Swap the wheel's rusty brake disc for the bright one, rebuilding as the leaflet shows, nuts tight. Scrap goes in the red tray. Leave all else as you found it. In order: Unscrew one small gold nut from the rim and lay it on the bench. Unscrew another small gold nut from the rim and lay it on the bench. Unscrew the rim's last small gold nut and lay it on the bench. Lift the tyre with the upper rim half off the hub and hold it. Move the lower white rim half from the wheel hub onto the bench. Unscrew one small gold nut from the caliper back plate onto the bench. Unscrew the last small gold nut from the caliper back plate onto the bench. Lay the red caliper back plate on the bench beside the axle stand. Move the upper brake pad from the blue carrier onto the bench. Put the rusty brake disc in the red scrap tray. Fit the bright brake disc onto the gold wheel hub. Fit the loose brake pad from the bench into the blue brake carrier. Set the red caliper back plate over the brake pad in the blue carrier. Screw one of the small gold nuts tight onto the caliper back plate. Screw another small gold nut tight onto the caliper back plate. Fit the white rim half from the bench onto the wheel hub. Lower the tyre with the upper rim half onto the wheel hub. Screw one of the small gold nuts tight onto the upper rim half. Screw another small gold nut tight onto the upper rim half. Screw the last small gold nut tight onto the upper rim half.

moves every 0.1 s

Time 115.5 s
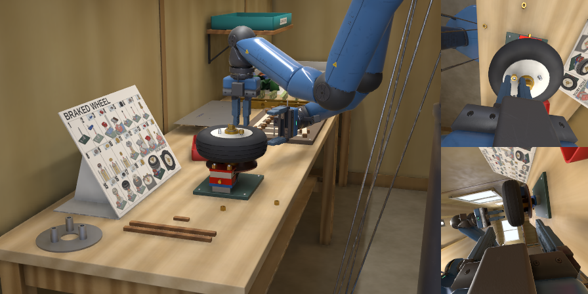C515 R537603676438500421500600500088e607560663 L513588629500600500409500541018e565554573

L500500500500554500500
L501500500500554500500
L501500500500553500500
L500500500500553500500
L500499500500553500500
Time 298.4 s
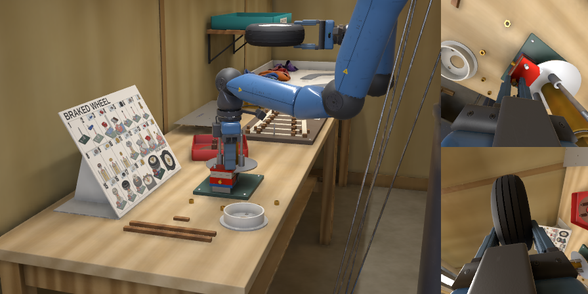C515 R562535736401500516500600500067e612561651 L504614611500600500481500598018e569557564

L500500499500447500500
L501499499500447500500
L501499499500447500500
L501500500500447501500
L500500500500447501500
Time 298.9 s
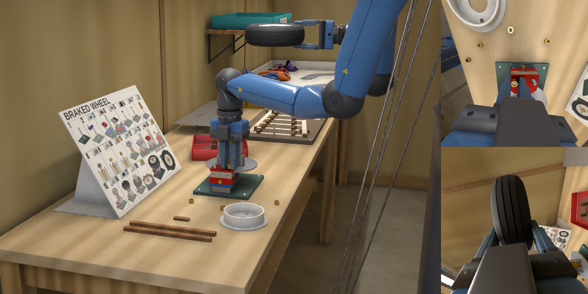C515 R562535736401500516500600500067e612561651 L504614611500600500407500536018e569557564

L500499499501446500500
L500499499501446500500
L501499499500451500500
L501500499500470500500
L500500499500489500500
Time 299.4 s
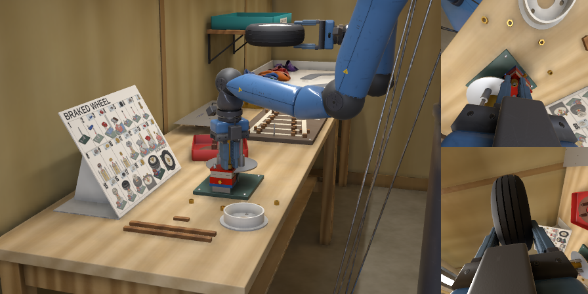C515 R562535736401500516500600500067e612561651 L504614611500600500408500460018e569557563

hold
L501499499500500500482
L501499499
hold
hold
hold
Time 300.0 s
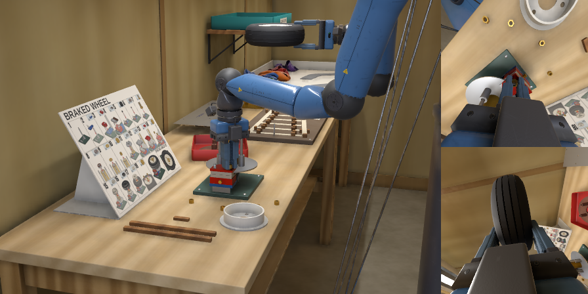C515 R562535736401500516500600500067e612561651 L504614611500600500408500460012e569557563

hold
L500499500500504500500
L500499500500523500500
L500499499500542501500
L500499499501551501500
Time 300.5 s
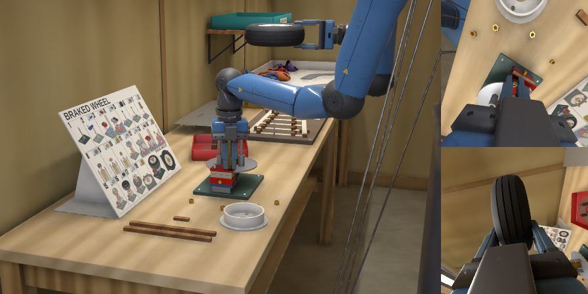C515 R562535735401500516500600500067e612561651 L504614611500600500400500502012e569557563

L501499500500553500500
L501499500500553500500
L501499500500553500500
L501499499500553500500
L501499499500553500500
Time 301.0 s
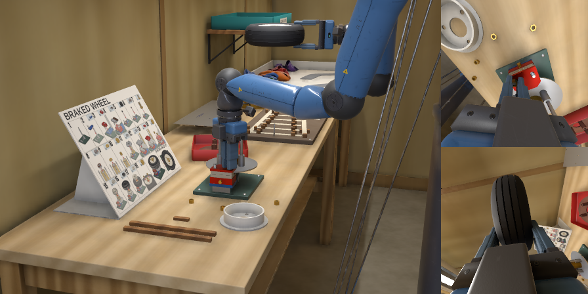C515 R562535735401500516500600500067e612561651 L504614611500600500448500585012e569557563

L501499499500554500500
L501499499500554500500
L501499499500553500500
L501499499500553500500
L501499499500553500500
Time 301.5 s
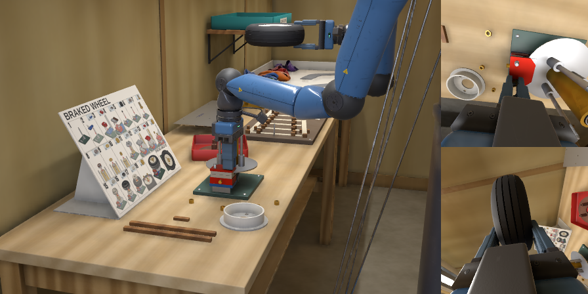C515 R562535736401500516500600500067e612561651 L504614611500600500545500589012e569557563

L501499499500553500500
L501499499500553500500
L501499499500553500500
L501499499500553500500
L501499499500553500500
